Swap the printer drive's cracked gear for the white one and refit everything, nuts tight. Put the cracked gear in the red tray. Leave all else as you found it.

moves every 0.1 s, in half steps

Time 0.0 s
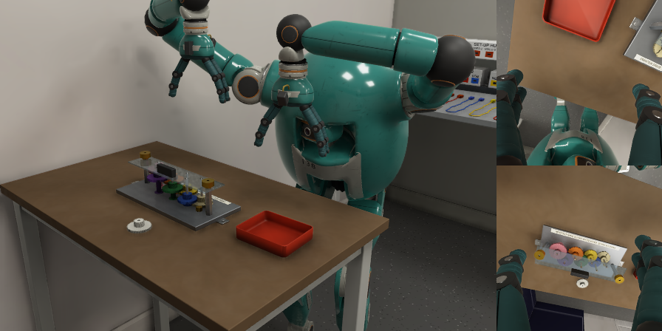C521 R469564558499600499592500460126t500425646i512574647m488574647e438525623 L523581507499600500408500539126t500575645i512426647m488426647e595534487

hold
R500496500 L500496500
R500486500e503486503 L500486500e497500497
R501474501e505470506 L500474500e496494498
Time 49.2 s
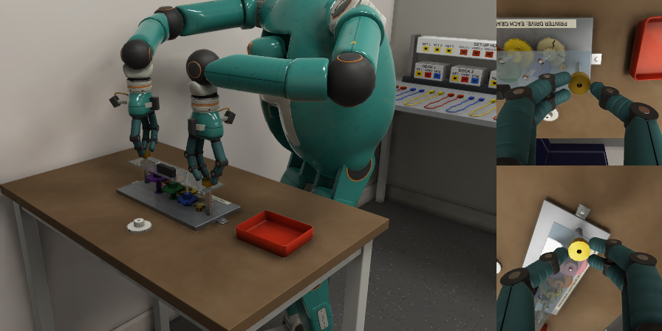C521 R433598551500600500523500597025t500478646i512520647m488518646e442527624 L477597504499600500570500428024t500522645i512482647m488481646e546540473

Rt500496500i500506500m500507500 Lt500505500i500492499m500494500
Rt500497500 Lt500503500
Lm500497500
Li500498500
Lm500499500
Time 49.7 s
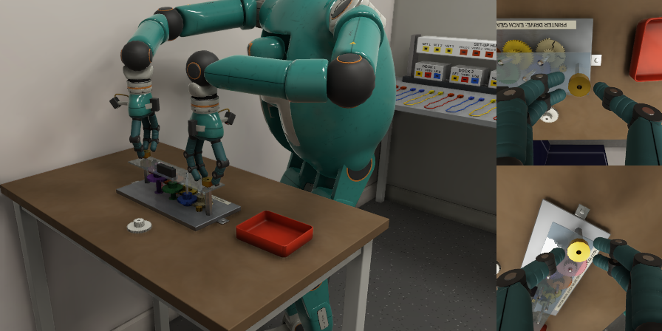C521 R433598552500600500523500597034t500474646i512525647m488524646e442528624 L478598505500600500570500428034t500526645i512474647m488476646e546540473

R497498500 L500498500
R499496501500502500500 L500498500500502500500
R500498500500518500500 L500500500500518500500
R501502499500538500500 L500502500500540500500
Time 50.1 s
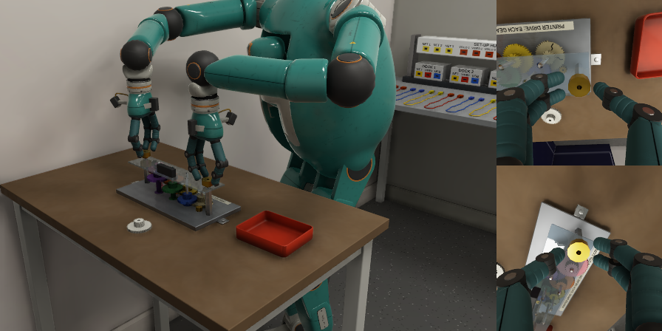C521 R433598552500600500532500595034t500474646i512525647m488524646e442527624 L478598505500600500562500422034t500526645i512474647m488475646e546540473

R500502500500566500500 L500500500500568500500
R500500500500592500500e499496501 L500500500501590499500
R500500500501602501500 L500500500501602499500
R500500500501604501500 L500500500501604501500
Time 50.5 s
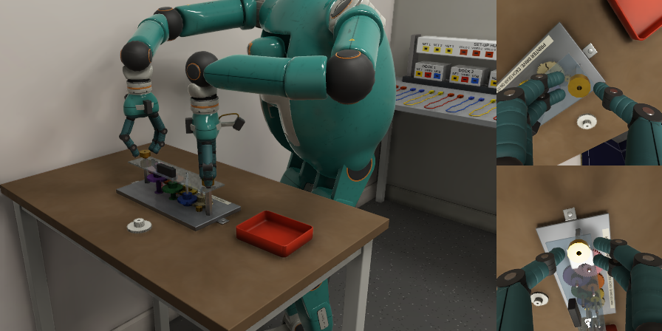C521 R433599552500600500578500562034t500474646i512525647m488525646e442528624 L478598505500600500509500400034t500526645i512474647m488475646e545539472

R500500500501604501500 L500500500501604501500e500482497
R500500500500604500500 L500500500500604500500
R500500500500604500500 L497498500500604500500
R499502501501606501500e499498499 L500500500501604499500
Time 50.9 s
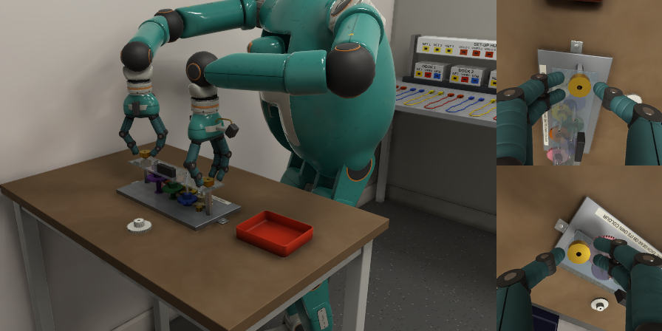C521 R433599552500600500598500479034t500474646i512525647m488525646e442529625 L478598505500600500429500429034t500526645i512474647m488475646e545536472

R499498499501606501500 L500500500501606499500
R499498499501604501500 L500500500500606500500
R500500500500604500500 L500500500501604501500
R500500500500604500500e500498500 L500500500503604500500
